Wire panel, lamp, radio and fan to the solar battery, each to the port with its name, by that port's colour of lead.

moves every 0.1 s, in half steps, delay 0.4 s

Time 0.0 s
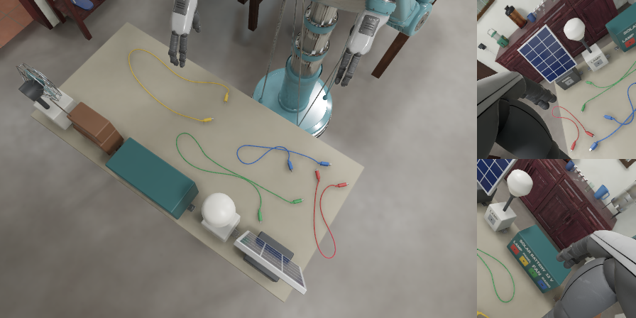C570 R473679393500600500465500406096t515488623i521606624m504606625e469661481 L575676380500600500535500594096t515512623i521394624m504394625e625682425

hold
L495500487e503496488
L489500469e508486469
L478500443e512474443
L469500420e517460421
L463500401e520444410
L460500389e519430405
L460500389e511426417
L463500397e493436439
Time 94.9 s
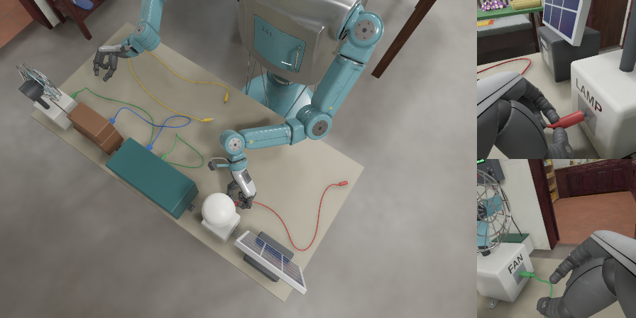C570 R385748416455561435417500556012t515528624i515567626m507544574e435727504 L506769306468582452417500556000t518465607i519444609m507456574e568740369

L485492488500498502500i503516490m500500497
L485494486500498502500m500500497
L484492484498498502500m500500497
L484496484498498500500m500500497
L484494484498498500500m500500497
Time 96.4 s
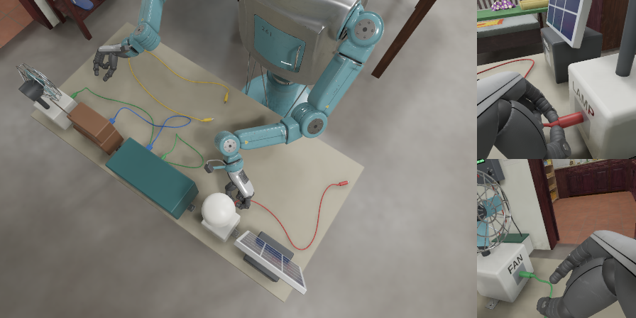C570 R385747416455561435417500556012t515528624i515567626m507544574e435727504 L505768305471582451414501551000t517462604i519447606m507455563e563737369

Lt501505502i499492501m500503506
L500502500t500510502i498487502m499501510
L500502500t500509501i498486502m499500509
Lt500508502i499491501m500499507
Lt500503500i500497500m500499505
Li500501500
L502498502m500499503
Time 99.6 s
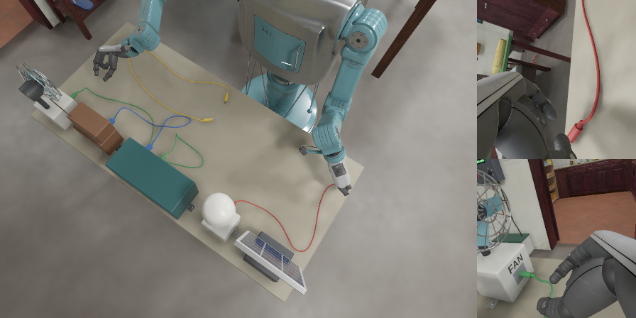C570 R385748416455561435417500556012t515528624i515567626m507544574e435727504 L596765328542590513472500596014t517473606i517433608m506456575e598762397

L500514496
L501526494
L500532496
L500532496
L500530496
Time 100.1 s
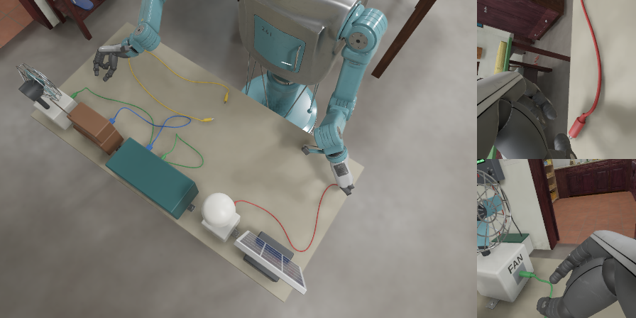C570 R385748416455561435417500556012t515528624i515567626m507544574e435727504 L598766328544589512473500596014t517473606i517433608m506456575e600762397

L500524498
L500514500
L500504500
hold
hold
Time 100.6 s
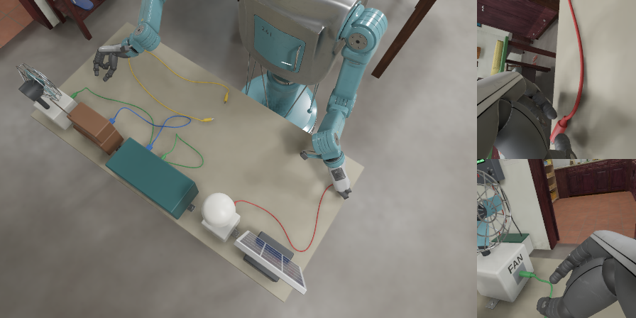C570 R385748416455562435417500556012t515528624i515567626m507544574e435727504 L598775327544589513473500596014t517473606i517433608m506456575e601763401

Lt500495500i500505500
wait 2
Li500504500
Li500504500
Lt500499500i500504500
Lt500498500i500504501
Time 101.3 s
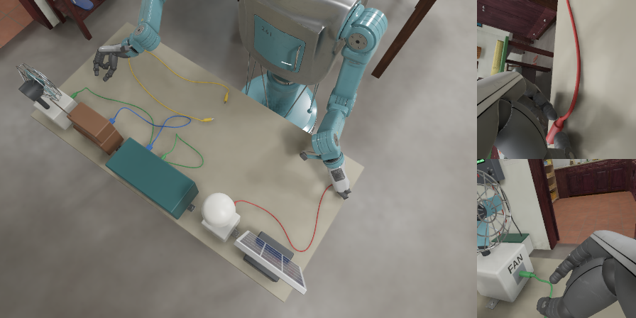C570 R385748416455561435417500556012t515528624i515567626m507544574e435727504 L598775326544589512473500596009t517470606i518436607m506456575e601763401

Lt500497500i500504501
Lt500497501i500504501
Lt500499499i500501499m500500499
Lt501494496i501506496m500500497
Lt502490494i502510494
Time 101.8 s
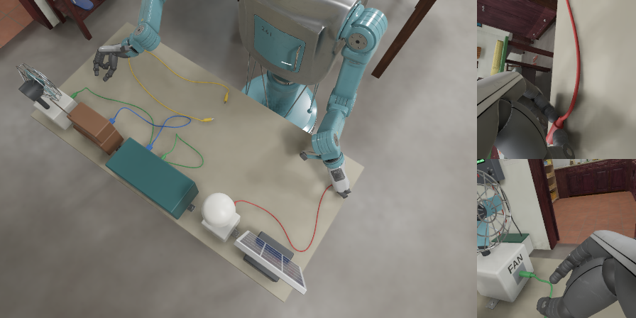C570 R385748416455561435417500556012t515528624i515567626m507544574e435727504 L598775326544589512473500596003t517467606i518441607m506456575e601763401

Lt502489494i502511494m500500497
Lt501488494i502512494m500500497
L500496500m500500497
L500484500m500500497
L500470500t501490495i502510495m500500497
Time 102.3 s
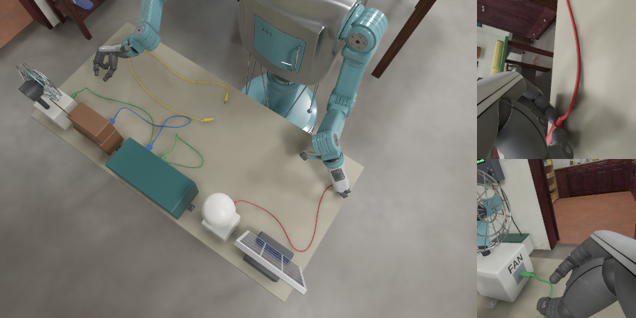C570 R385748416455561435417500556012t515528624i515567626m507544574e435727504 L598775326544589512473500596001t518465606i518442607m506456572e601763401

L500460500t501494497i501507497m500500497
L500460500t501495498i501505498m500500497
L500468500i501505497m500500497
L500480500m500500497
L500490500m500499498
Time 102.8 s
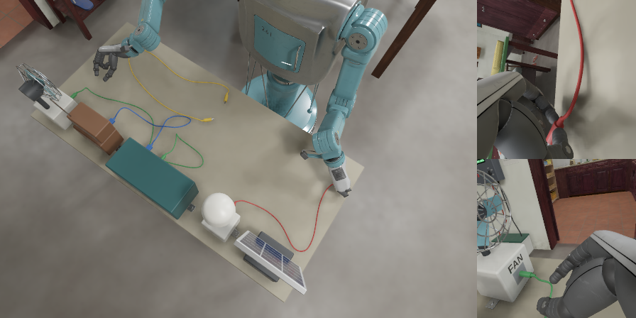C570 R385748416455561435417500556012t515528624i515567626m507544574e435727504 L598771327544589512473500596001t517465606i518442608m507456567e600763398

hold
hold
L483494504500510500500
L465488508500522500500
L444480516500536500500
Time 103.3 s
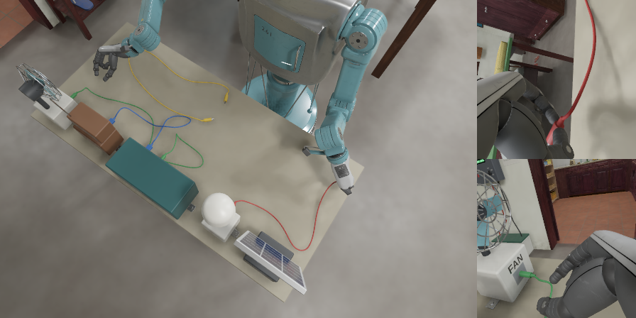C570 R385748416455561435417500556012t515528624i515567626m507544574e435727504 L598765327544589513473500596002t518466606i518442608m507455563e600762395

L427474522502546500500e498500500
L412468526502554500500
L407466526500558500500t500494497i501506497
L404466527500560500500t500493496i501507496
L405466525502562500500t501492496i502508496
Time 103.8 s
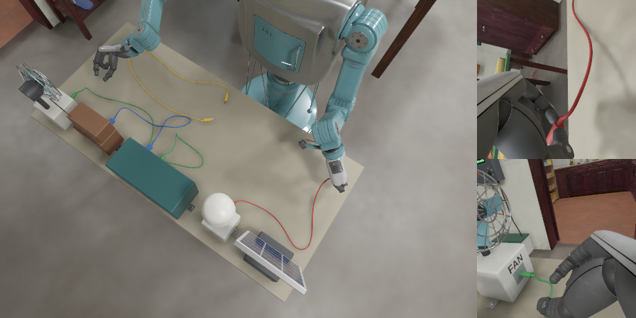C570 R385748416455562435417500556012t515528624i515567626m507544574e435727504 L590761329546589504492500600002t518466606i518442608m507455563e599762396

L403470523502562500500t501490495i502509495
L401476523502560500500t501489494i502510494
L399482521502560502500t501488493i502511493e472490479
L396488516502562502500e490484461
L394494512502562502500t501487494i501512493e504476446
